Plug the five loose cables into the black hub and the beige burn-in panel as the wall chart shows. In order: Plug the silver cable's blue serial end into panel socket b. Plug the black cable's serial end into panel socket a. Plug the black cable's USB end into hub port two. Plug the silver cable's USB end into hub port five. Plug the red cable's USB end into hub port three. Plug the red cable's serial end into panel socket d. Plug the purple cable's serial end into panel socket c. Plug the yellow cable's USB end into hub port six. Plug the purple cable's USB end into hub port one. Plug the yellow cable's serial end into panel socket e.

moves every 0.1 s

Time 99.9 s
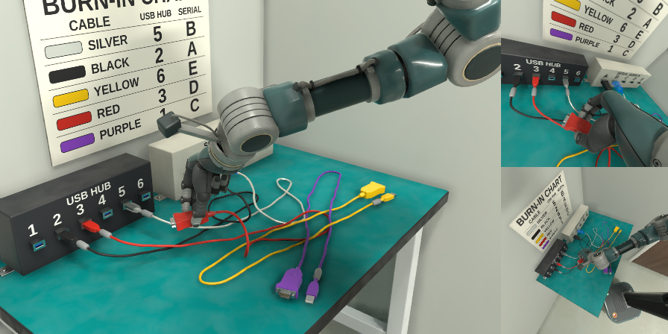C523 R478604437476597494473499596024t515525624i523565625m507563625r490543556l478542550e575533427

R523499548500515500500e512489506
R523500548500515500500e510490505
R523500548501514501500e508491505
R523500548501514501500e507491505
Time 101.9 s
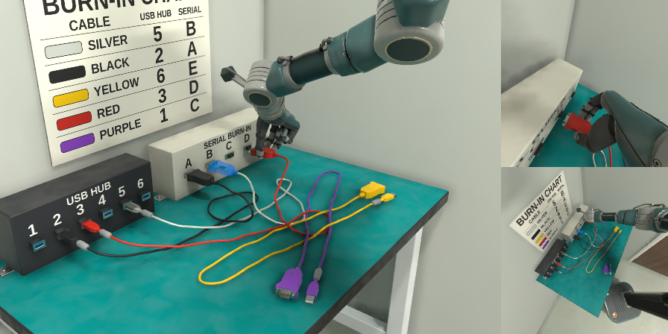C523 R510611521480596517559498581024t515525624i523565625m506563625r490543556l478542550e559529439

hold
hold
Rt501514497
hold
hold
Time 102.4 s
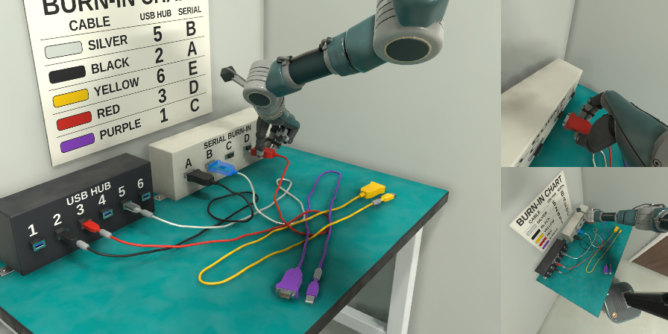C523 R510611521480597517559498581025t515525624i523565625m506563625r490543556l478542550e559529439

hold
hold
R500499498
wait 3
R500499500501500503500
R499499502502500505500
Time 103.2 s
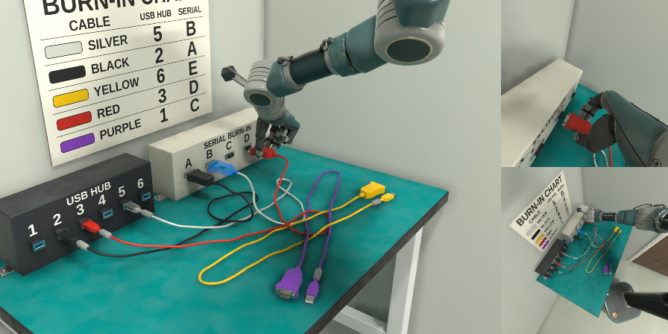C523 R510611522477596518559499581025t515525624i523565625m506563625r490543556l478542550e559529439

R498499502502500504500
R498499501
R497499501
R496499501
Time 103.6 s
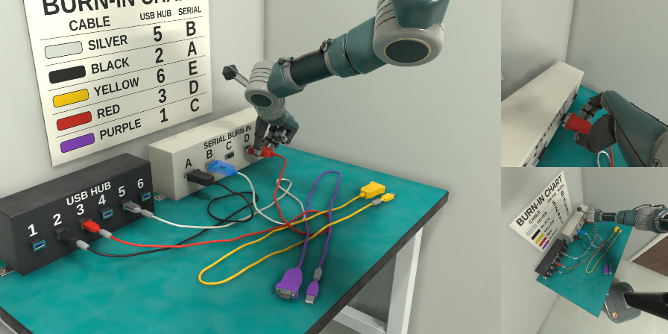C523 R509611523475595519559500581025t514525624i523565625m506563625r490543556l478542550e558529438

R495499501
R494498502500501500500t501516496i500493499
R492498504500502500500t502518495i500492498m500492497
R490498504501502501500t503520495i499491498m500490497
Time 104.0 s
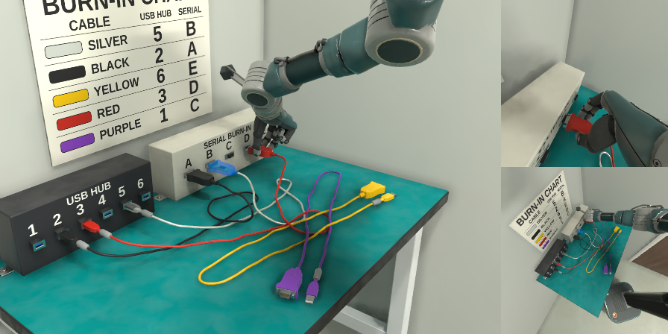C523 R508611524476595519561499579024t512525624i523565625m506564625r490543556l478542550e555529439

R488498504501502501500t505521494m500489496
R487498504501502501500
R488497504t507520494
hold
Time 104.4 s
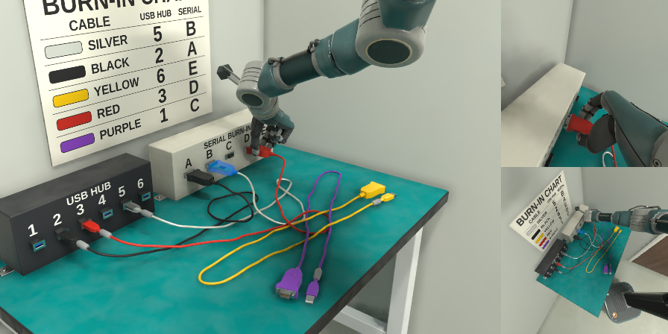C523 R507611525477595520563499577024t510526623i523565625m506564626r490543556l478542550e552530439

Rt509520494m499488495
hold
R491498502t507515497i500493498m500491497
R494498500t502505499i500498499m501497499
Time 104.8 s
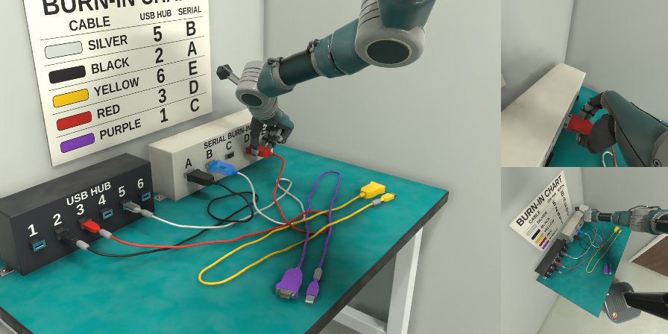C523 R507611524477595520563499577024t511525624i523565625m506564625r490543556l478542550e551530439

R496498498t499500500i500501500m501501500
R497498497500500501500t499499500i500501500m500501500
R498498497t500498500i500501500m500501500
R500498497t501497500i500501500m500501500
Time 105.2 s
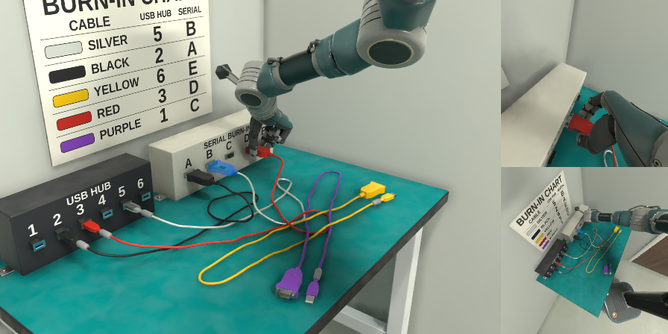C523 R506611524476595520563499577029t510523624i523569625m506567626r490543556l478542550e553530439

R500497496t501494500i500505500m500506500r500499501l500499501
R500495497t503496500i500506500m500509499r500499502l501497503
R502492497t503498501i501505500m500507499r500498506l500499504
R505486494500499500500t503500501i501502500m500502500r500499504l500499503
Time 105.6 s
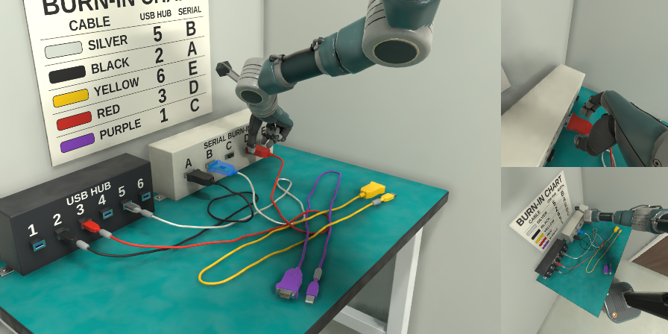C523 R506608523476595520563499578041t513519624i523575625m506576625r490541560l478540554e555529439

R508481489500497500500m500499500l501499505
R509484477500491501500t502500500i500499500r500498503l501499504e537491498
R510490464500483502500r500498503l501500504e547489493
R510495453500477502500r500499503l500500502e552488487
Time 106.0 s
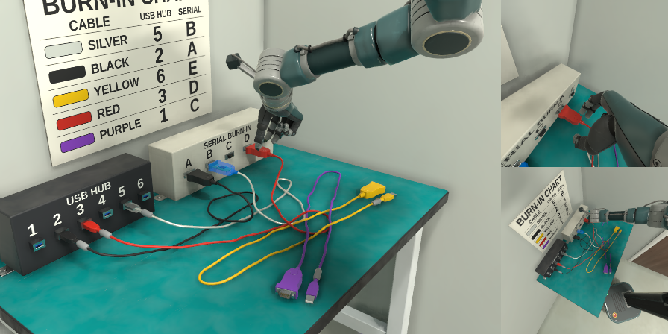C523 R510603512472595516549500587040t515519624i524574625m506575625r490539564l479539559e571526437

R509498448500474503500e550486484
R507500446500472503500r500501501e546484484
R507501447501472503500r500501501e540481486
R507501447500472503500r500501501
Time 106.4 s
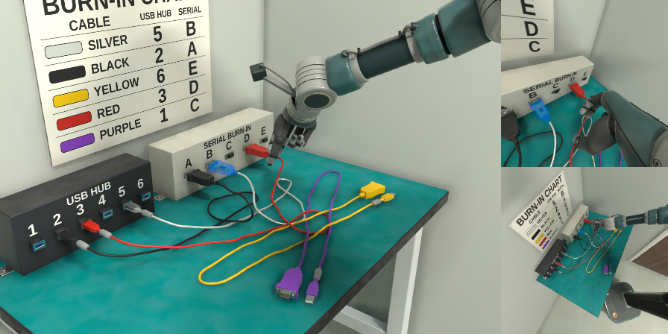C523 R513602493465594506517500599040t515519624i524574625m506575625r490540565l479539559e591519430

R507502447500472503500
R506501447500471503500
R506502446500471503500
R506503446500472502500
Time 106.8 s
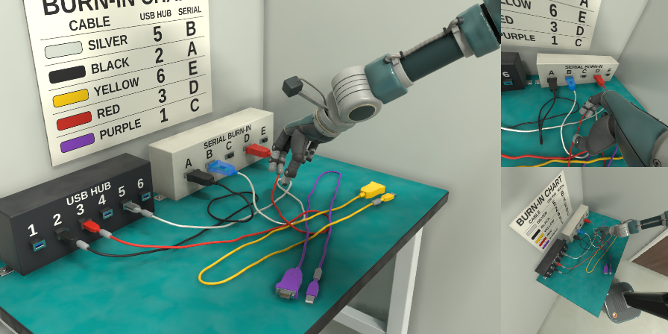C523 R516602470462592491476500597040t515519624i524574625m506575625r490540566l479539559e603512424

R506506447501472500500
R506508447502472498500
R505509447502472498500
R505509447502473498500
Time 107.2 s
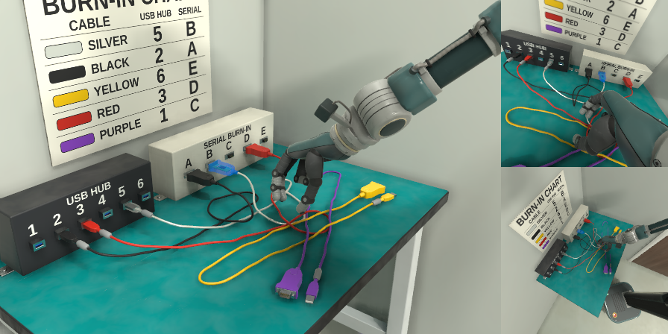C523 R519606445471593478436498576040t515519624i524574625m506575625r490540566l479539559e608507422

R505509447502473497500
R504509447502473497500
R504509449502473497500e495496510
R504507458501478498500
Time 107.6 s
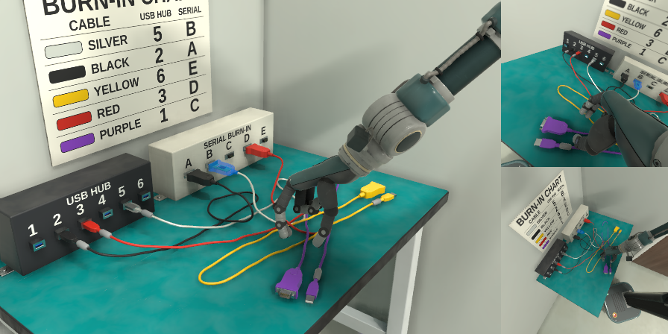C523 R522609425483595473413499550040t515519624i524574625m506575625r490540566l479539559e608505424

R503504469501484499500
R501502483501491499500
hold
R499500499
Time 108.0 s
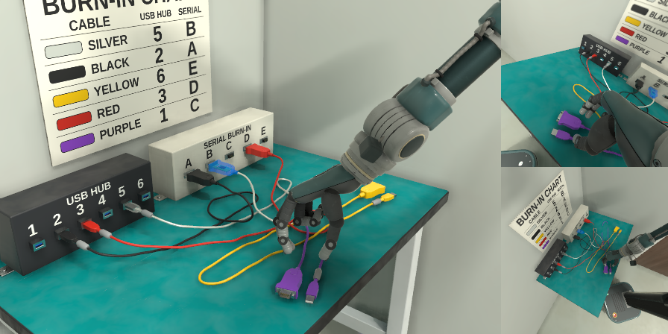C523 R523610417488595472407499536040t515519624i524574625m506575625r490540566l479539559e606504426

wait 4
R498501499
hold
hold
hold
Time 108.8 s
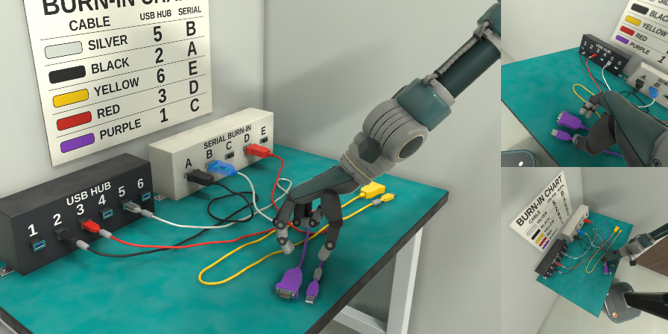C523 R522610417488595472407499536040t515519624i524574625m506575625r490540566l479539559e606505426

R496503498t500502500i500499500m500499500
R492506496t500509499i500496499m500496499r500500499l500500499
R487511494500499500500t500502500i500499500m500499500r500500501l501500500
R486513493t501508498i500495499m500496499r500500499l500500499
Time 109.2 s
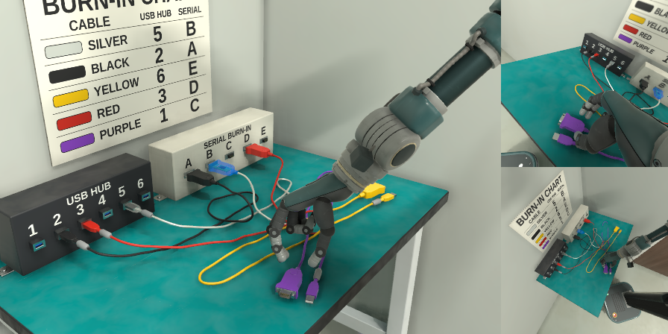C523 R520613416489595472407499536032t515524624i524572625m506572625r490540565l479539559e604508426

R488513494500499500500t500497501i500500501m500500501r500500501l500500501
R493512496t500497501
R497512498
R500511499i500501500
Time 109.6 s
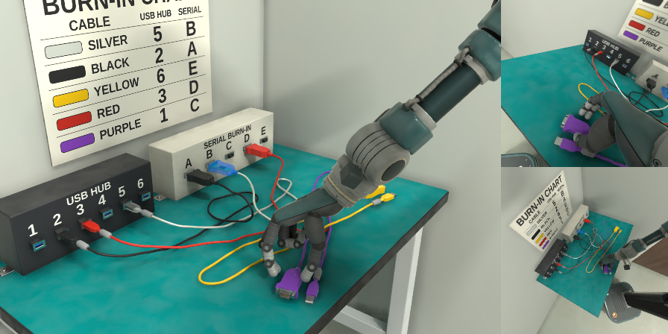C523 R516619414489595472406499535034t515522625i524572626m506572626r490540566l479539560e601514425

R500508499
R500506499
hold
hold
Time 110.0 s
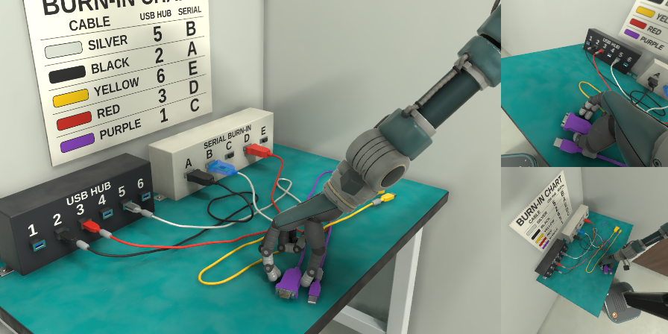C523 R516621414488595472406499535035t515522625i524572626m507572625r490540566l479539560e600515424

R500502499500500499500t500504500i500496500m500498501
Rt500506500i500494500m500495501
Rt500506500i500494500m500495500
Rt500506500i500494500m500495500
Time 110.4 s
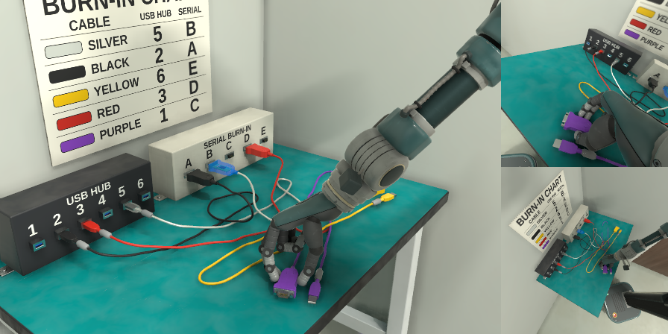C523 R516621414488595472406499535028t515526625i524568626m507569626r490540566l479539560e600515425

Rt500500499i500499500m500494500
Ri500499499
Rt501510498i499493498m499497499r500500499l500500499
R502502498t501519496i499490498m499495498r500500497l501500497
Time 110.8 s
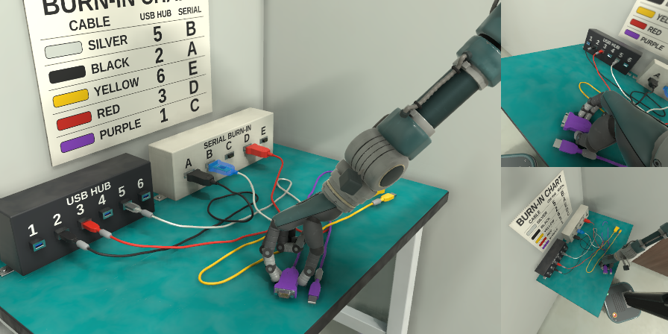C523 R516621414489595472406499535025t515526624i524566626m507567625r490540566l478539559e600515425

Rt502525493i498488497m499492496
Rt503523493i498487496m499491496r500500497l501501497
Rt503521493i498486496m499490496r500500497l501500497
Rr500500497l500500498
